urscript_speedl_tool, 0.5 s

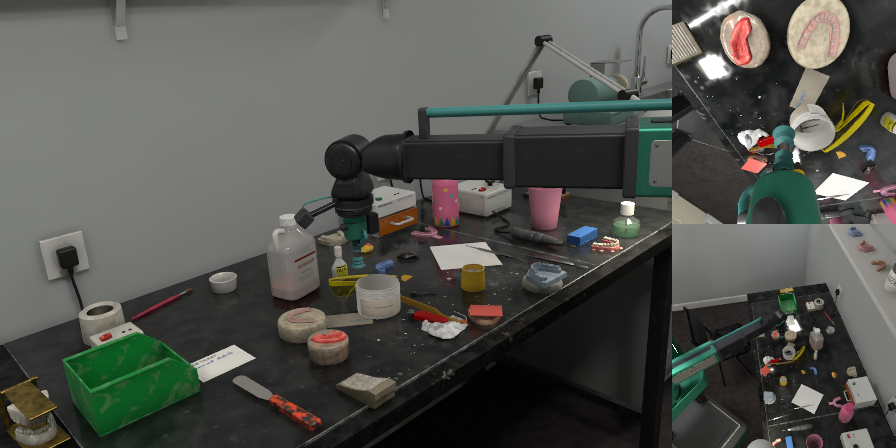R 6 395 993, 0 100 0, -60 0 80, 40. Camera 519, -3 30 95, 100 8 0

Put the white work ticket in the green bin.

speedl(in_tool([0.220, 0.076, -0.001, 0.00, 0.00, 0.00]), a=5)
rq_move(0)
